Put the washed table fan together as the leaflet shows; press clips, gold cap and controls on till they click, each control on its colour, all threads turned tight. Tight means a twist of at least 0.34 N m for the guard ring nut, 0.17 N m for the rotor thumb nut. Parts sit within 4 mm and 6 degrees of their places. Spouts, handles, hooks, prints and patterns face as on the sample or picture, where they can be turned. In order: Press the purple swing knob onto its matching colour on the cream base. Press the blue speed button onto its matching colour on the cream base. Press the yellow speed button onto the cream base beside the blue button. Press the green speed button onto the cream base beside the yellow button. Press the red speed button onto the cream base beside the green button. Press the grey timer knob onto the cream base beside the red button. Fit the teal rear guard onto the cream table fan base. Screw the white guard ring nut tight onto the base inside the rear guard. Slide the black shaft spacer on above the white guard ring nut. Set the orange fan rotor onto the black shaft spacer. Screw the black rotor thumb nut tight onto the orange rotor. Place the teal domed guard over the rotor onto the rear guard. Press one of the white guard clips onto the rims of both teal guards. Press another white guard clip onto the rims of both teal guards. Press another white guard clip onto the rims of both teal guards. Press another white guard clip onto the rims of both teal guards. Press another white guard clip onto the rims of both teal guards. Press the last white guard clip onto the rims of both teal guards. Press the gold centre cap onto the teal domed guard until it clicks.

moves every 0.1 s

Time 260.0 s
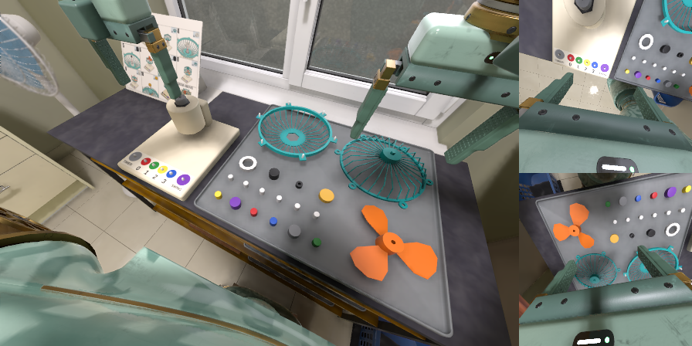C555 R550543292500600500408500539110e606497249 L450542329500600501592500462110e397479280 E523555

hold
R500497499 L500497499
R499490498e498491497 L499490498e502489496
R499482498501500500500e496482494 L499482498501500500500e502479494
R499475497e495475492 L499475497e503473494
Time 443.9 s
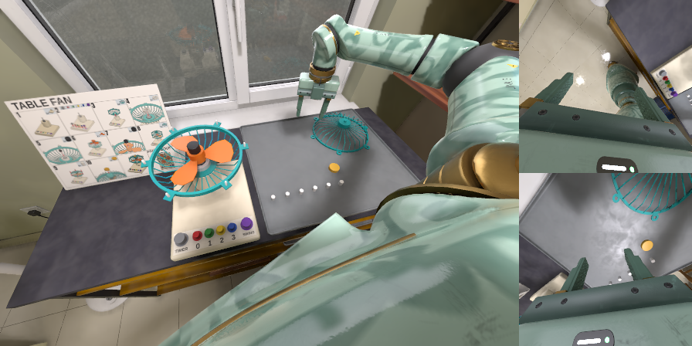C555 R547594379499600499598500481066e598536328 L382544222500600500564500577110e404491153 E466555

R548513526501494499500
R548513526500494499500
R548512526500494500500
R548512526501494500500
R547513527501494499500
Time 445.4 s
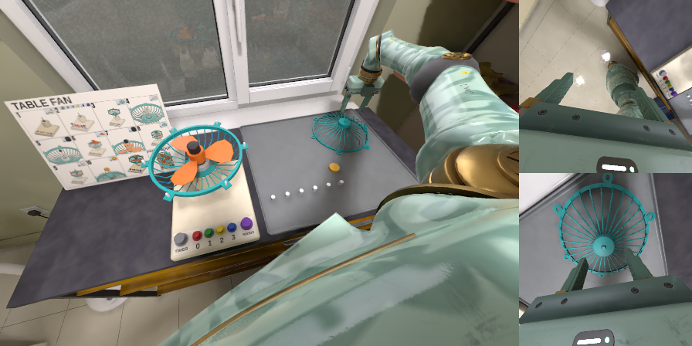C555 R595607405500600500600500501066e588542333 L382544222500600500564500577110e404491153 E466555

R500500500
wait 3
R500503500
R499508500
R498516500
R498521499
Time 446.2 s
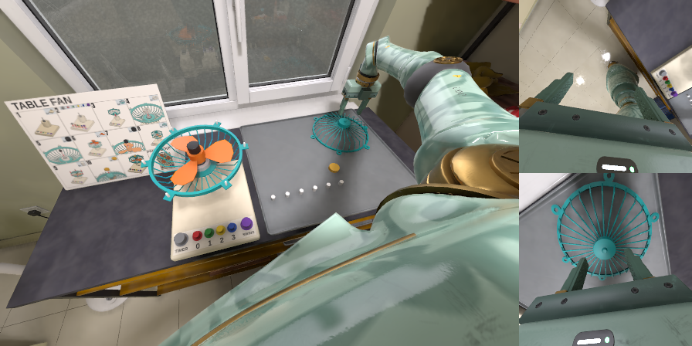C555 R594612405500600500600500501066e587544334 L382544222500600500564500577110e404491153 E466555

R499523499
R499522499
R499520500
R499516500
R500510500
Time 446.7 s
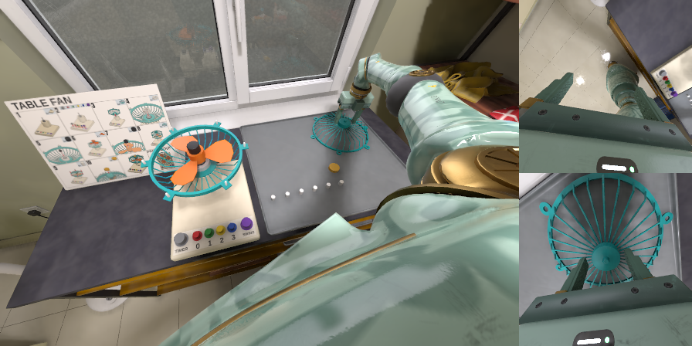C555 R594622405500600500600500501066e582550335 L382544222500600500564500577110e404491153 E466555

R501506499
hold
R500500500
hold
hold
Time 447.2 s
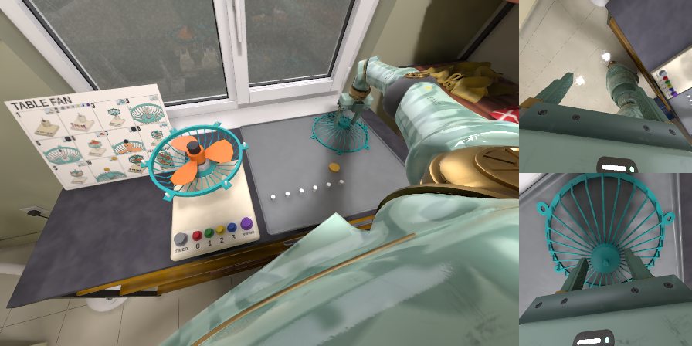C555 R594623405500600500600500501066e580551336 L382544222500600500564500577110e404491153 E466555

R500500500500499500460
R500500500500500500460
R500500500500500500460
R500500500500500500490
R500500499500500500490
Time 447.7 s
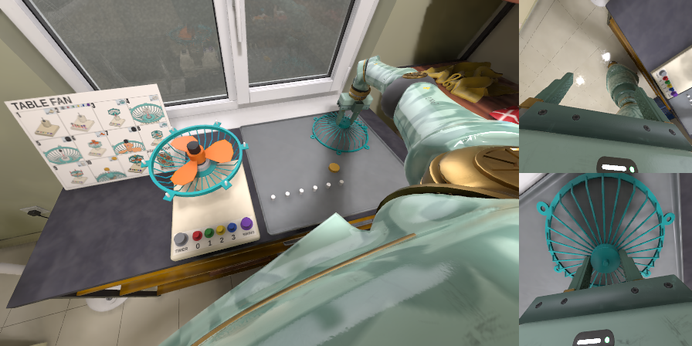C555 R594624405500600500600500501048e580552336 L382544222500600500564500577110e404491153 E466555

R500500499500500500490
hold
hold
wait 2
R500496500
R501492500
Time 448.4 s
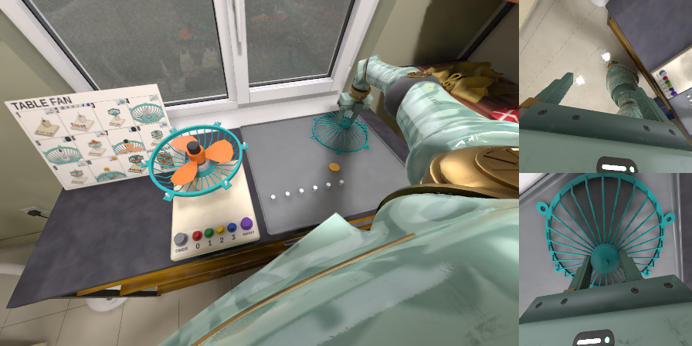C555 R594623405500600500600500502048e581551335 L382544222500600500564500577110e404491153 E466555

R501490500
R500491499
R500494499
R500497500
hold
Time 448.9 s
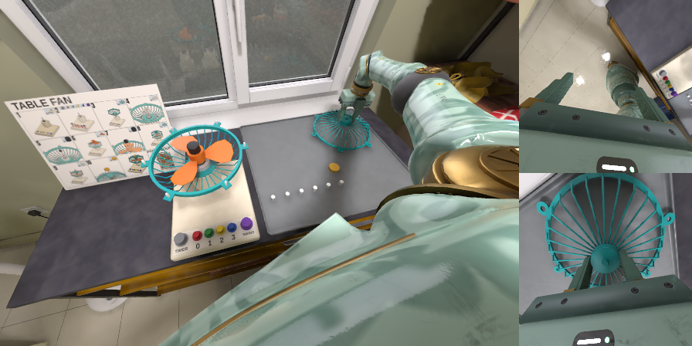C555 R594620405500600500600500501048e583549335 L382544222500600500564500577110e404491153 E466555

hold
hold
R497493498500499500500
R491486495500498500500
R482477489500496500500
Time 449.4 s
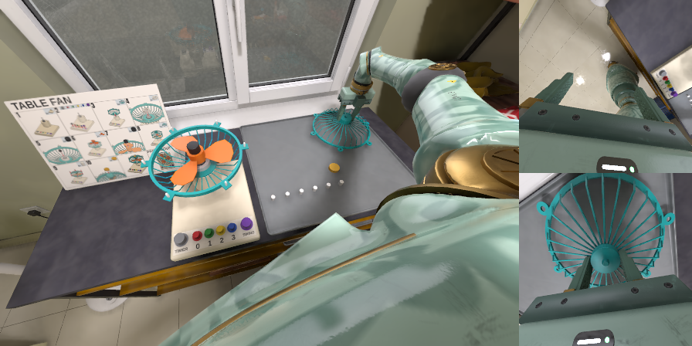C555 R591616404501600500600499503048e587547333 L382544222500600500564500577110e404491153 E466555

R472472484500493501500
R464470480500492501500
R459471478499491501500
R458471476499490501500
R457471476499490501500e508488494
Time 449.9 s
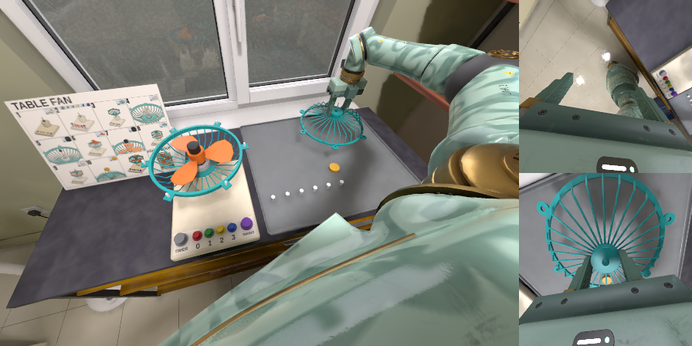C555 R572602393500600501598500519048e599539327 L382544222500600500564500577110e404491153 E466555

R457471476499490500500
R458472477499490500500
R457472477500490500500
R457472477500490501500
R458471476499490501500
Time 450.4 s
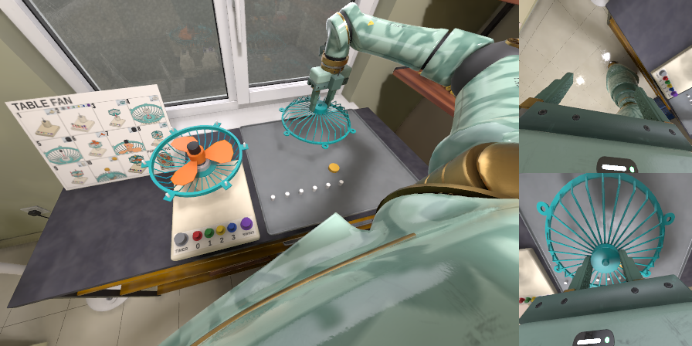C555 R551588381500600501593500536048e599535327 L382545222500600500564500577110e404492153 E466555

R458471476499490500500
R457471476499490500500
R457472477499491500500
R457472477499491501500
R457473476500490501500e477485512
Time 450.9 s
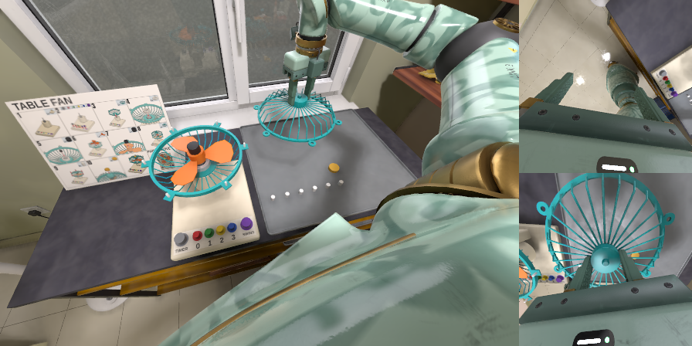C555 R529573369500600500586500552048e591530332 L382545222500600500564500577110e404492153 E466555

R456477475500490501500
R455481475500490500500
R454485475499490500500
R453488474500490500500
R453490473500490501500
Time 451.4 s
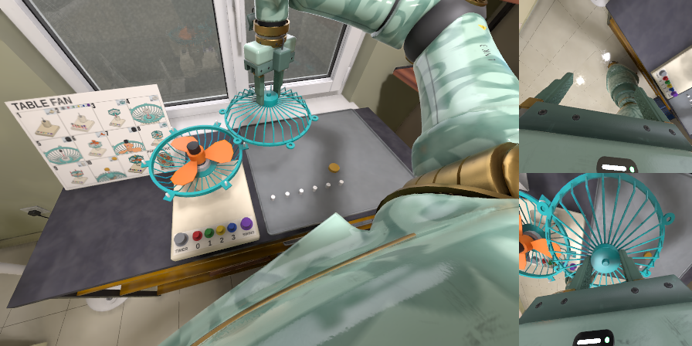C555 R505565356501600500575499566048e575524338 L382544222500600500564500577110e404491153 E466555

R453492473500491501500
R452494473499491501500
R452496472499490500500
R452497472500490500500
R452499473500490501500
